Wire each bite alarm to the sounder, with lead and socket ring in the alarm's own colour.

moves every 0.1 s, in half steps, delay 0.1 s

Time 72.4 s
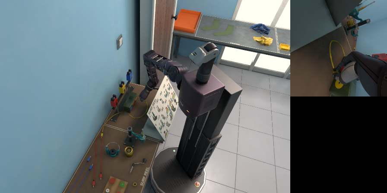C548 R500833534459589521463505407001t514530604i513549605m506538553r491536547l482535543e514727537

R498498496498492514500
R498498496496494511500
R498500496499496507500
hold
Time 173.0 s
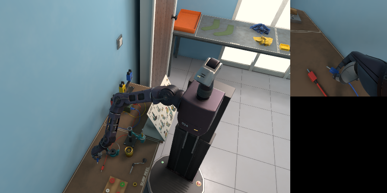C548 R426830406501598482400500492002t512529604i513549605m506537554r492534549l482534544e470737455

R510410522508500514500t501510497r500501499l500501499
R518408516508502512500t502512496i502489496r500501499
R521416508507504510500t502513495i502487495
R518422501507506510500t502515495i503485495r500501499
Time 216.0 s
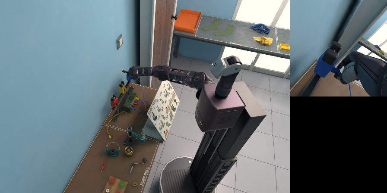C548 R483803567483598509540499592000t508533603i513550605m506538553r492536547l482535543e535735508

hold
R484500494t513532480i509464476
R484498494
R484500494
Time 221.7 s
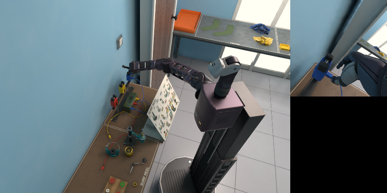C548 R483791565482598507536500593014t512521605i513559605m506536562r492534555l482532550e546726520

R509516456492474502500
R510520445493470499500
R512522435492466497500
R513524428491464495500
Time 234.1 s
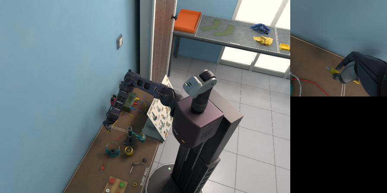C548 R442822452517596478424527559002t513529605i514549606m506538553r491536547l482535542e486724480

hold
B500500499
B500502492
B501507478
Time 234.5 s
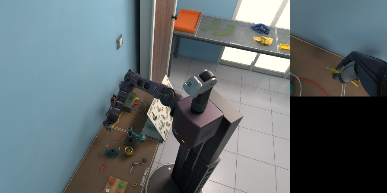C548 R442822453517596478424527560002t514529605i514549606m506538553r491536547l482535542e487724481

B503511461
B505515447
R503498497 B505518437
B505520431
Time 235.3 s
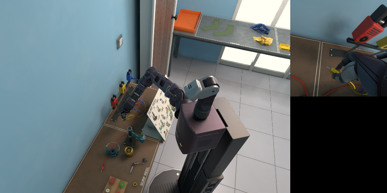C548 R471822480508596474449527582002t514529605i514549606m506538553r491536547l482535542e522724491

B503511461
B502507476
hold
hold
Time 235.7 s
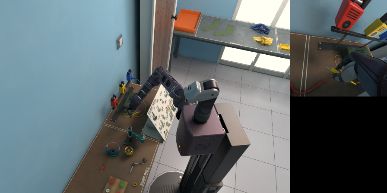C548 R478822485506596473456527586002t514529605i514549606m506538553r491536547l482535542e530724491

hold
hold
hold
R502494505503506501500
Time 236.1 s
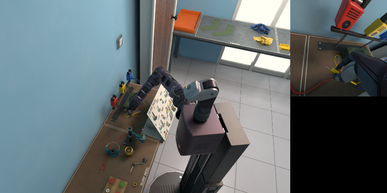C548 R478822485506596473456527586002t514529605i514549606m506538553r491536547l482535542e530724491

R503490516503512501500
R504486527505518502500
R505484535506524504500
R507480543508528503500
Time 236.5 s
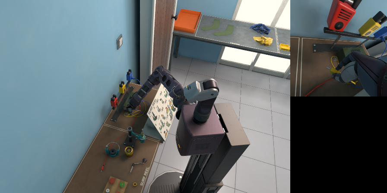C548 R479820491501597476466523591002t514529605i514549606m506538553r491536547l482535542e531722492

R506476548509532505500
R507474549511534506500
R508474551511534506500
R508474551510534507500
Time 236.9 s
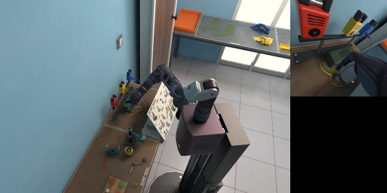C548 R480815501493598483488516598002t514529605i514549606m506538553r491536547l482535542e533720493

R508472551510536507500
R509474549511536506500
R506474548512534508500
R508474547512534508500
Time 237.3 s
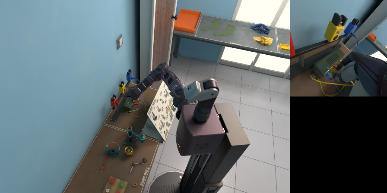C548 R481809512485599493513509599002t514529605i514549606m506538553r491536547l482535542e534718494

R507474545510534508500
R508478541510530508500
R509478538510526508500
R507482530510522507500
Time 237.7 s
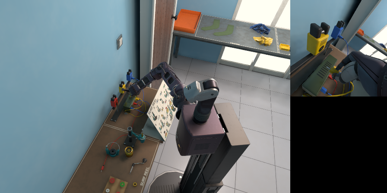C548 R482805522478598504534503594002t514529605i514549606m506538553r491536547l482535542e535717494

R505484526509520505500
R504488518506516504500
R504490514503512503500
R502494508503506501500
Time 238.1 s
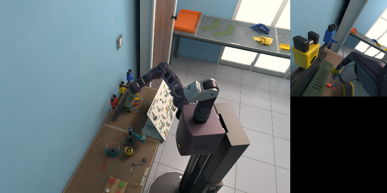C548 R483802528476596512546500589002t514529605i514549606m506538553r491536547l482535542e535717494

R501496502
hold
hold
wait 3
R490500502499498498500
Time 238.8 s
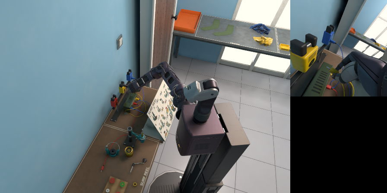C548 R483802528476596512546500589002t514529605i514549606m506538553r491536547l482535542e535717494

R480500505498494496500
R477498506498490495500
R477498506498490495500
R476500505499490494500
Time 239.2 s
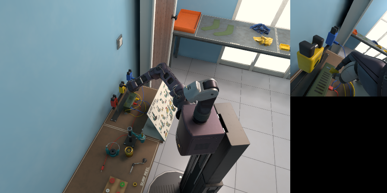C548 R479802529479597509541500591002t514529605i514549606m506538553r491536547l482535542e532719493

R477500506499492494500
R482498504498494496500
R488498503
R489498501
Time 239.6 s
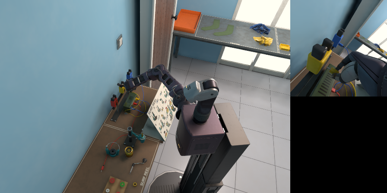C548 R475802531482598507536500593002t514529605i514549606m506538553r491536547l482535542e529721492

R492498502
R492498502
R492498502
R491498500
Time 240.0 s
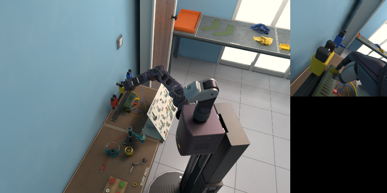C548 R473802531482598508537500593002t514529605i514549606m506538553r491536547l482535542e528722491

R491500500
hold
R497498499
Rt502511496i501487495
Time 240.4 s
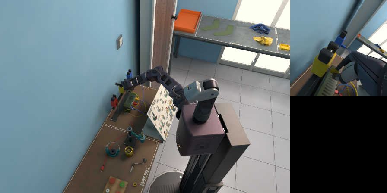C548 R472802532482598508537500593002t514529605i514549606m506538553r491536547l482535542e527723491

Rt503513495i502485494
Rt503516494i503483493
R495500498t503518493i503481492
R491500500t503520493i504480491
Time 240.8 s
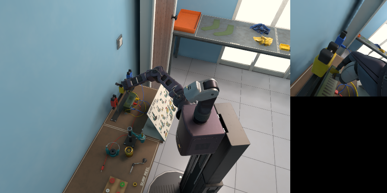C548 R472802532482598508537500593002t514529604i514548606m506538553r491536547l482535542e526723490

R487498501i503479491
R487498500t502519493i501478490
Rt504519493i503479491
hold
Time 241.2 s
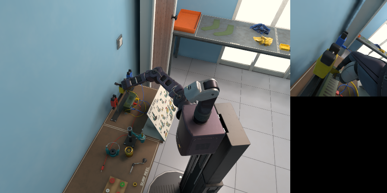C548 R471802532482598508537500593001t513530604i514549606m506538553r491536547l482535542e525724490

hold
hold
R490500498t505522490i503475487
R488502497t507531483i506467479
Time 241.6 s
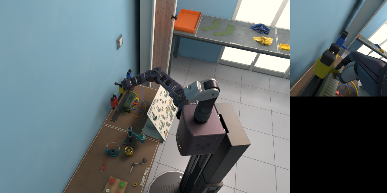C548 R471802532482598508537500593001t513530604i515548606m506538553r491536547l482535542e525724490

R486502498t507532482i506466478
R486500498t508533482
hold
hold
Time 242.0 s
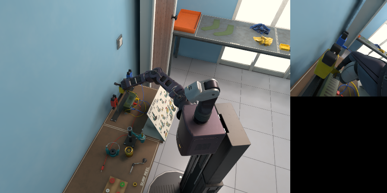C548 R470802532482598508537499593000t512530604i513548606m506538553r491536547l482535542e524724489

hold
R484500499t509536479i509463475
R484500499t509537478i510463474
R484502499
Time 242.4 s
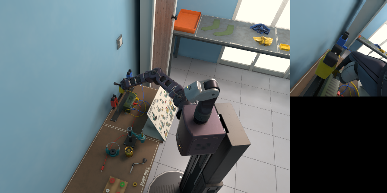C548 R469802533482598508537499593000t512531604i513548606m506538553r491536547l482535542e523725489

R484502499i510462473
R484502499
hold
hold
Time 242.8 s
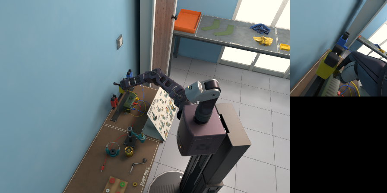C548 R469802533482598508537499593000t511531604i513549606m506538553r491536547l482535542e523725488

hold
R492500497
R498500496
R501500497
R504498498
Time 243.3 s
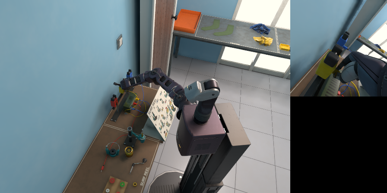C548 R469802532482598508537500593000t512531604i513549606m506538553r491536547l482535542e524724489

R503498497
hold
Rt509530484i508467480
Rt508522490i506473486m500500499r500501499
Rt508526487i507470483
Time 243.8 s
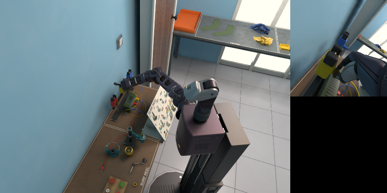C548 R469802532482598508536500593000t514531604i513549606m506538553r491536547l482535542e525724489

Rt508530484i508467480
Rt508533481i509464477
Rt504518493i504480491
Rt500499500i500501500
Rt500498500i500502500
Rt501496500i500504500
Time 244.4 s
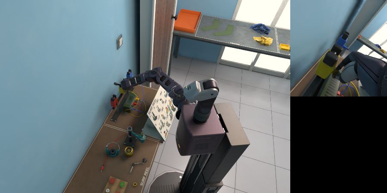C548 R469802532482598508536500593003t513529605i513550606m506538552r492537546l482535542e525724489

Rt500491500i499509499m500500502r500499502l500500501
Rt500490500i499509499m500499504r500499503l500499502
Rt499494500i499506500m500499507r500498506l501498505
Ri500501500m499500506r500499503l500499503
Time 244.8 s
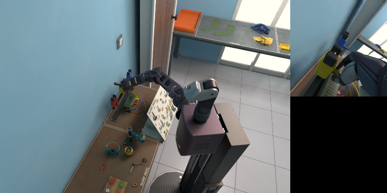C548 R469802532482598508537500593015t513521605i512558605m506537554r492536548l482534544e525724489

Rm499500505r500499505
Rm500500504r500499504l501499502
R501494497l501499503
R503488497t500501500m500500502
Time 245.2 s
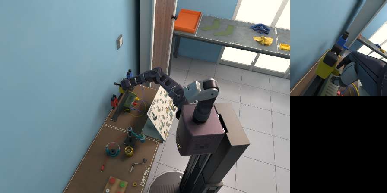C548 R469802532482598508537500593015t513520605i513559605m505536561r492534555l482533548e525724489

R504478498r500500501
R505468498l500500501
R505464496l500500501
R505462496
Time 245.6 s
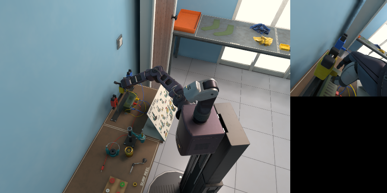C548 R470797532481598508537500593015t513521604i513558605m505536562r492534555l482533549e527720491

R505464496
R505468496
R503478497
hold
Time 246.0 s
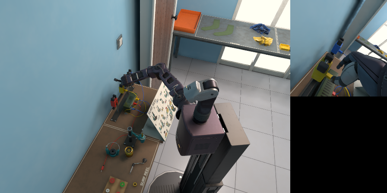C548 R471790532482598508536500593014t513521604i513558605m505536562r492534556l482533550e530717493

R501496497
hold
hold
R503504483500492500500
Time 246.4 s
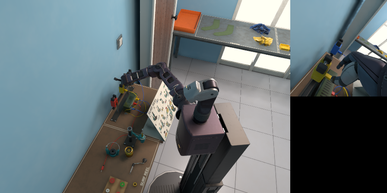C548 R471790532482598507536500593014t513521604i513558605m505536562r492534556l482533550e530717493

R507512466499484498500
R508518450497478497500
R503524439497472497500
R497532427497468497500
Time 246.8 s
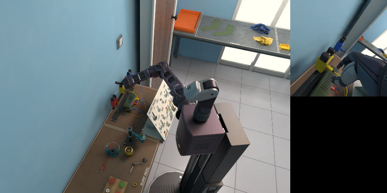C548 R472793523482598503522501598014t513521604i513558605m505536562r492534556l482533550e533716494

R490538416495464498500
R483542411496462500500e487510495
R478542409497462499500
R474540411497462499500
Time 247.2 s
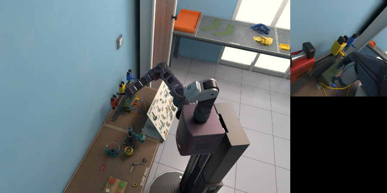C548 R468802505483598496496503600014t513521604i513558605m505536562r492534556l482533550e531718493

R475540412497462499500
R479532420496466502500
R482526427496468502500
R488518440497472503500
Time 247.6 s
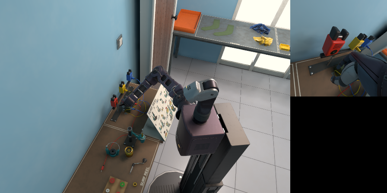C548 R464809488485598490471505596014t513521604i513558605m505536562r492534556l482533550e527723490

R492514449497476503500
R496510458497480503500
R498506466497484503500
R498502481
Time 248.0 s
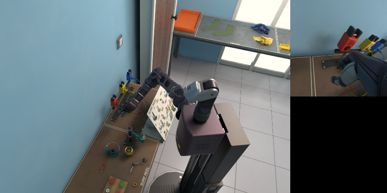C548 R463812479484598486456506590014t513521604i513558605m505536562r492534556l482533550e526725490

R499500494500498500500
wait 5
R502498499
hold
hold
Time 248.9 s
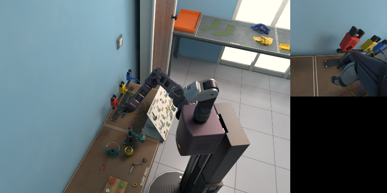C548 R463812478484598486456506589014t513521604i513558605m505536562r492534556l482533550e526725490

hold
B502503500
B507513500
R498498496 B514527500
B521540501
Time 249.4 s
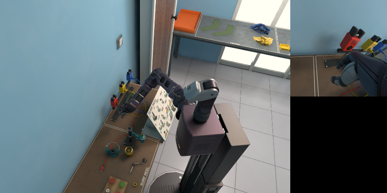C548 R461812474484598485456506589014t513521604i513558605m505536562r492534556l482533550e524725484

B525547501
B527549501
B524545501
B520537501
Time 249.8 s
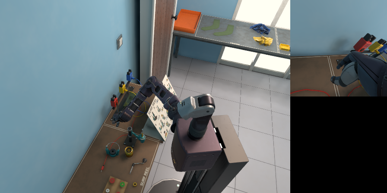C548 R451811450485598486455506589014t513521604i513558605m505536562r492534556l482533550e514725463

B513524500
B506510500
hold
hold
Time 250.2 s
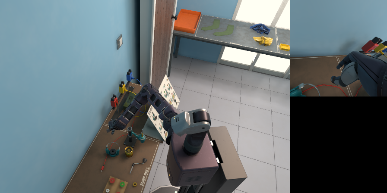C548 R448811444485598486455506589014t513521604i513558605m505536562r492534556l482533550e512725456

hold
hold
hold
hold
